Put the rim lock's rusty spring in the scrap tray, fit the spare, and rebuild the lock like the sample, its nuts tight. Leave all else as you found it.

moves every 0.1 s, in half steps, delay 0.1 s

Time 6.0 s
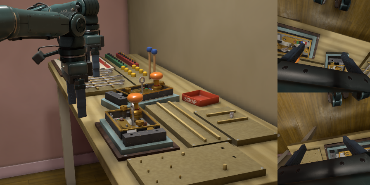C516 R459584495501600500465500594110e416520433 L458577577501600500464500593110e406535629

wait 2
R500500498
R498498494502502500500
R498498488502504500500
R499498484502506500500e486508488
R497498484504506500500e482510485
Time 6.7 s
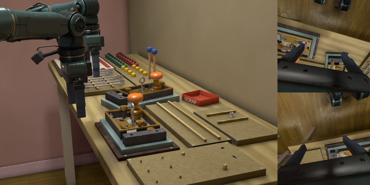C516 R459583493500600501466499594110e415522431 L458577577501600500464500593110e406535629

R495498482506506500500e481516481
R495498480506506502500e481522477
R495500480506508502500e483528477
R493502482508508502500e481532475
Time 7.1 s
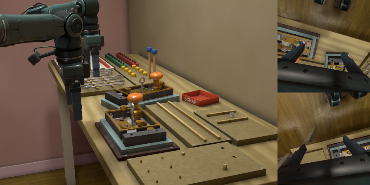C516 R458583489500600505471495595110e411526427 L458577577501600500464500593110e406535629

R491504484510506502500e481536475
R488506488510504502500e485544477
R488508494512502504500e489546482
R488508500512500506500e493546484
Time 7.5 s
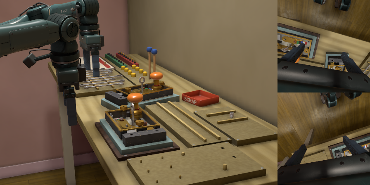C516 R456584486499599512476488596110e407534422 L458577577501600500464500593110e406535629

R488508506512498504500e500554488
R488510514512494504500e508558492
R487510522512492504500e514552498
R487508528512488504500e520550501
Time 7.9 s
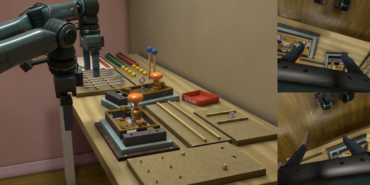C516 R453586487495597522475478594110e407546419 L458577577501600500464500593110e406535629

R487506534510484504500e526554509
R489504538508482502500e535548515 Le500498498
R489500540506482500500e539540519
R488494544504478500500e547532526
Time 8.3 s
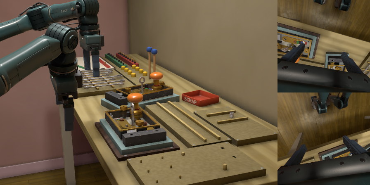C516 R450587494489595528466470589110e413557421 L458577577501600500464500593110e406535629

R488494544502476500500e547522528
R488492544500476496500e547512532
R489490542496476494500e547508532
R489488538494476494500e547498536
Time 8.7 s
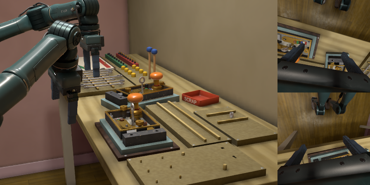C516 R448586504486595528450469581110e423562427 L458577577501600500464500593110e406535629

R491486534492476492500e545486538
R491486530490478492500e541480535
R491484526490480490500e537480535
R493484522488480490500e535476533
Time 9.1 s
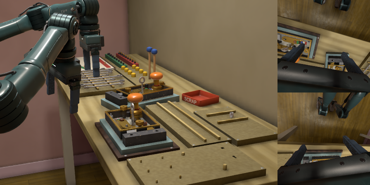C516 R446583512487597519435477572110e433560435 L458577577501600500464500593110e406535629

R495486520488482490500e531476531
R495486516488486490500e523472529 Le498496502
R496488512490488492500e517470525
R496490508490490492500e513476518
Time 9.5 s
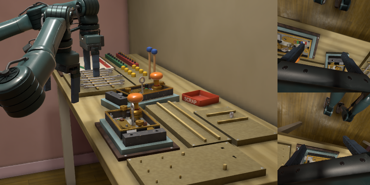C516 R444579516493599509424489564110e440554443 L458577577501600500464500593110e406534629

R498490506490490492500e511476516
R498492506492492494500e509480516
R500494504494496496500e506484510
R500496502496498496500
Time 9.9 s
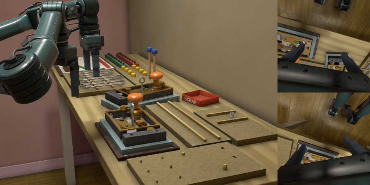C516 R444577518498600502419498559110e442549447 L458577577501600500464500593110e406534629

hold
hold
hold
B502501499
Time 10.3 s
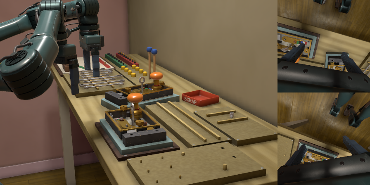C516 R443577518500600500419500558110e443548448 L458577577501600500464500593110e406534629

B508503496
B519507491
B530511486
B540515481
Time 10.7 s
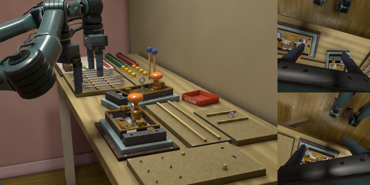C516 R447577520500600500420500560110e445548449 L463577579501600500465500594110e410534631

B548518477
B554520474
B559522472
B561522471
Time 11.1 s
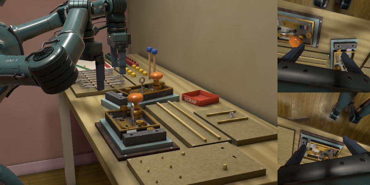C516 R463577528500600500424500565110e455548457 L484577585501600500472500596110e432534641

B560522471
B557521473
B553519475
B546517478
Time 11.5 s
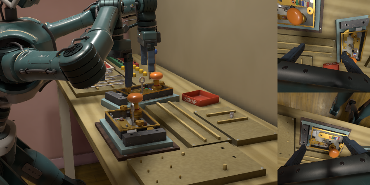C516 R483577536500600500430500572110e468548466 L509577592501600500481500598110e462534651

B538514481
B528510486
B517507491
B507503497
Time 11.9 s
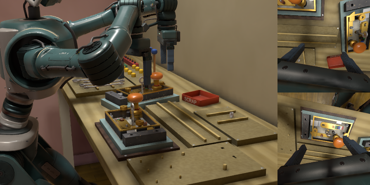C516 R496577540500600500434500575110e478548471 L524577594500600500486500599110e483534656

hold
hold
hold
hold
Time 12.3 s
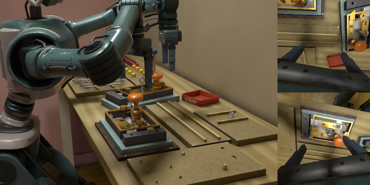C516 R496577540500600500434500575110e479548471 L524577594501600500486500599110e485534657

hold
hold
R500502490500508500500
R502504477500516500500e478498480 L500500498500500500462
R501508455500522500500e458502466 L492502491500498500500
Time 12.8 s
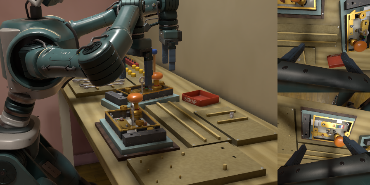C516 R496577538500600500437500578110e478548471 L524577594501600500486500599110e485534657

R502510436500528500500e442510455 L484504481500496500500
R502512420502530500500 L470508463500492500500
R504514409500530500500 L458512445500490500500
R503516404500532500500 L445514431500490500500
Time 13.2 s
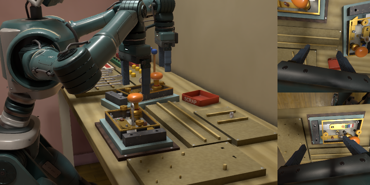C516 R497579523500600500455500589110e466550462 L519578588501600500481500598075e485534655

R503516405500532500500 L438516425500490500500
R503514414500530500500 L435518421500490502500
R504512428500530500500 L437518421500490502500
R504508450500526500500 L445520429500492500500
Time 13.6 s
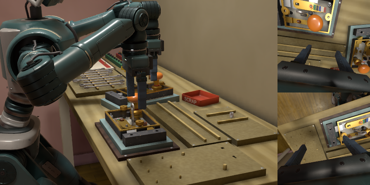C516 R497583505500600500475500597110e448554454 L508582573500600500475500597072e486534645

R502504469498518500500 L454522442500492500500
R500502488498508500500 L470522463498492500500
R499500496500502500500 L484518481498494500500
R500500500 L495510493
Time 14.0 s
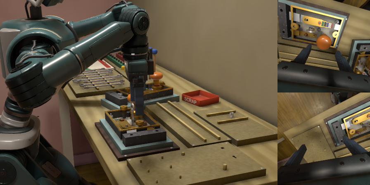C516 R498584497500600500489500599110e443554452 L497587560500600500468500595072e486535634

L500504498
hold
hold
L498504500
L496512499
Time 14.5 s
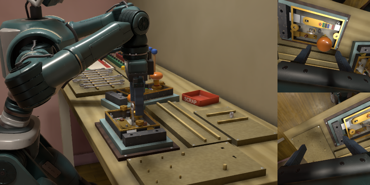C516 R498584497500600500489500599110e443554452 L497588560500600500468500595072e486535634

L494524499
L493534497
L498538498
L498536500
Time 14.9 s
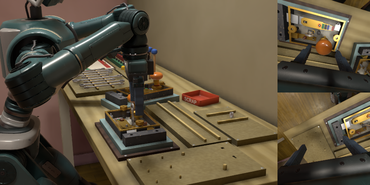C516 R498584497500600500488500599110e443554452 L496593559500600500468500595072e487538634

L500526500
L500518500500498500500
hold
hold
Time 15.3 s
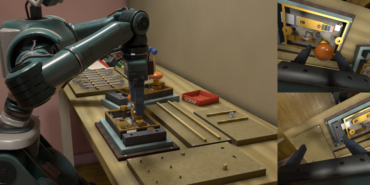C516 R498584497500600500488500599110e443554452 L496598559500600500468500595072e487541634

hold
L500500500500500500460
L500500500500500500460
L500500500500500500460
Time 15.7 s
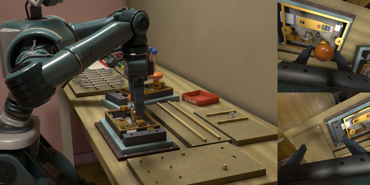C516 R498584497500600500488500599110e443554452 L496599559500600500467500594063e487541634

L500500500500500500460
L500500500500500500460
L500500500500500500490
L500500500500500500490
L500500500500500500490
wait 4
L500494500
L500486500
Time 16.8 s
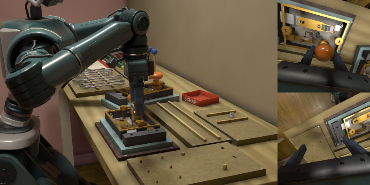C516 R498584497500600500488500599110e443554452 L496599559500600500467500594051e487541634

L502472500
L502462500
L500450500
L499444504
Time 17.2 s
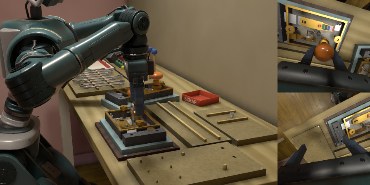C516 R498584497500600500488500599110e443554452 L496594559500600500467500594051e487538634

L496452521
L494466542
L491480569e497484568
L489492590e494488591
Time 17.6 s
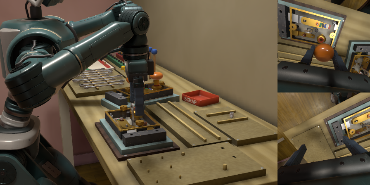C516 R498584497500600500488500599110e443554452 L495584564500600500467500594051e486534638

L488498600
R500500502500502500460 L486500601
R500502510500508500460 L486500601
R498502521500518500460 L488500600
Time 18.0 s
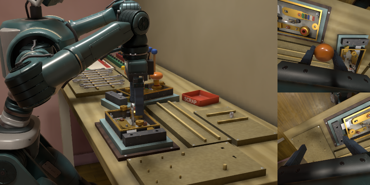C516 R498584497500600500489500599106e443554452 L493583585501600499467501594051e484533659

R496504540498536500460 L488500600
R495508558498550500460 L488500600
R493510575500560500460 L488500600e448510588
R492510583500566500460 L487500598e442510585
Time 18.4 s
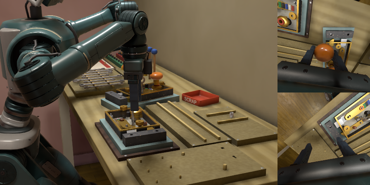C516 R497585506500600499514500599070e448554454 L490583607501600500467501594051e476535680

R491510586500568500464 L485498599e437516580
R491512587500568500500e570486535 L488498600e430518577
R491512587500568500500e573486540 L488500600
R493512585500568500500e572486545 L487500597
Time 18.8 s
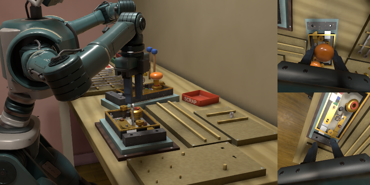C516 R495587525500600500560500580034e463552460 L487583629500600500467500594051e461539699

R495516575500564500500 L489500586
R496516562500558500500 L490498573
R496518542502542500500 L494498552
R498516521502526500500 L496498531
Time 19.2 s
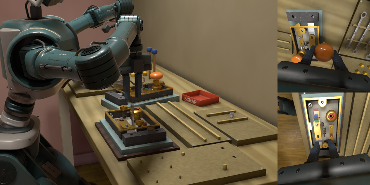C516 R494591542500600499590501544025e478550470 L484583648500600500467500594051e445544711

R499510506500512500500 L498498513
hold
L500500500
hold
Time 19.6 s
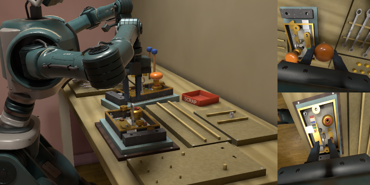C516 R493593545500600500595500533025e480550472 L484583652500600500467500594051e442545712

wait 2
R500506498500502500500
R499512496500504500500
R500522498
R498532500
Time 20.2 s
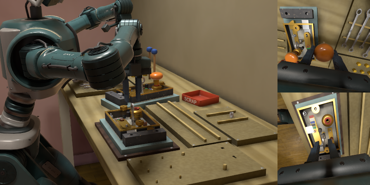C516 R493594544500600500595500532025e479551471 L483583652500600500467500594051e442545712

R500536500
R500534500
R500524498
R500516500
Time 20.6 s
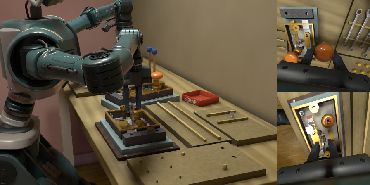C516 R493601544500600500595500531025e479554471 L484583652500600500467500594051e442545712

hold
hold
hold
R500500500502500500474
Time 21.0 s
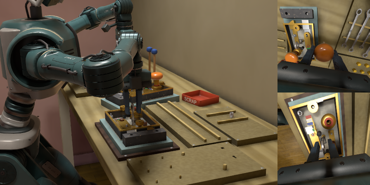C516 R493604544500600500595500531025e479555471 L484583652500600500467500594051e442545712

hold
R500500498500500500500
hold
hold
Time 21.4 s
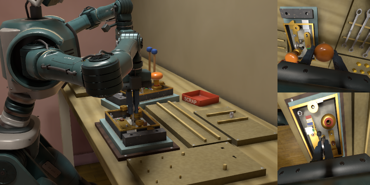C516 R493604544500600501595500531006e479555470 L484583652500600500467500594051e442545712

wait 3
R500496500
R500490500
R500482500
R500474500
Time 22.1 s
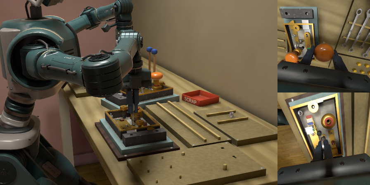C516 R493603544500600500595500531005e479555470 L484583652500600500467500594051e442545712

R500466500
R500460500
R507458495
R519464484
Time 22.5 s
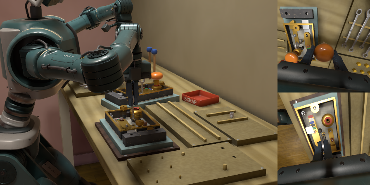C516 R493595544500600501595500531005e479552471 L484583652500600500467500594051e442545712

R544476465e480490484
R565488448
R574498440
R575506438
